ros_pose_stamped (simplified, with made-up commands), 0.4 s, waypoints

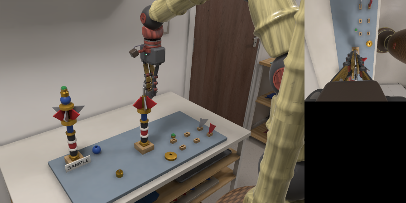R 599 -7 1053, 0 0 -100, -100 -7 0, 4. Base. Camera -172 520 1471, 74 -51 -44, -56 -83 1
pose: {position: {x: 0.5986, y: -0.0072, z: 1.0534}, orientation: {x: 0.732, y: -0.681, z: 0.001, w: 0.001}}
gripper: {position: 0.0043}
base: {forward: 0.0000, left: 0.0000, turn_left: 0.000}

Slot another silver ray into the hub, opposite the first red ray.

pose: {position: {x: 0.5979, y: -0.0070, z: 1.0476}, orientation: {x: 0.729, y: -0.684, z: 0.000, w: 0.000}}
gripper: {position: 0.0000}
base: {forward: -0.0005, left: 0.0004, turn_left: 0.000}
